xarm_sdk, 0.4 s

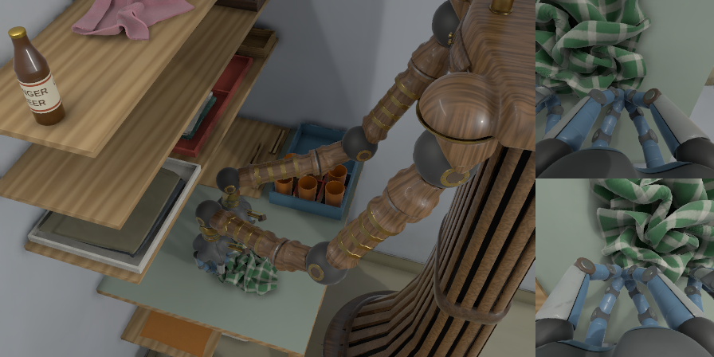R 652 -11 46, 0 0 -100, 78 63 0, 10, tips 0 -21 175, 7 -4 176, 0 8 177, -7 -3 176. L 668 131 46, 0 0 -100, -65 76 0, 0, tips 0 10 179, 11 -2 179, 0 -10 179, -10 0 177. Base. Camera 206 1069 1594, 19 -65 -74, -96 -27 -2
right.set_servo_cartesian([652.4, -10.8, 45.8, 180.0, 0.2, 128.8])
right.set_gripper_position(42)
right.move_thumb(0.0, -21.1, 174.9)
right.move_index(6.8, -3.6, 175.7)
right.move_middle(0.0, 8.1, 177.3)
right.move_ring(-7.4, -3.1, 175.5)
left.set_servo_cartesian([667.8, 131.4, 45.7, -179.9, 0.3, -139.7])
left.set_gripper_position(0)
left.move_thumb(0.0, 9.8, 178.9)
left.move_index(11.2, -1.5, 179.4)
left.move_middle(0.3, -9.7, 178.6)
left.move_ring(-9.6, -0.1, 177.4)
base.move(0.0, 0.0, 0.0)

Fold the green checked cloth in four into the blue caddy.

right.set_servo_cartesian([652.0, -11.2, 56.3, 180.1, 0.1, 128.8])
right.set_gripper_position(0)
right.move_thumb(0.0, -7.6, 166.9)
right.move_index(-18.0, -0.2, 156.6)
right.move_middle(0.1, -20.4, 155.5)
right.move_ring(17.9, -0.4, 156.6)
left.set_servo_cartesian([667.4, 131.3, 56.0, -180.1, 0.2, -139.7])
left.move_thumb(0.0, -12.9, 163.4)
left.move_index(-22.6, -0.1, 154.7)
left.move_middle(0.0, 21.4, 155.2)
left.move_ring(19.0, -0.2, 156.6)
base.move(0.1, 0.1, 0.0)
